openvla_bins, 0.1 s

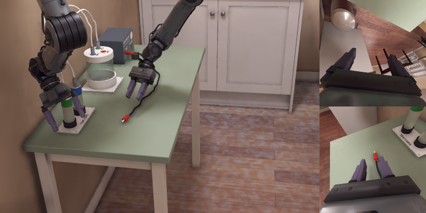R -104 -43 1789, -35 87 -34, -89 -20 40, 39. L -308 49 1503, 45 89 -5, 89 -45 -8, 94. Base. Camera 1678, -5 -88 -48

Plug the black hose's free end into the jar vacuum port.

125 132 128 128 128 128 105 128 128 128 128 128 128 255 128 128 128
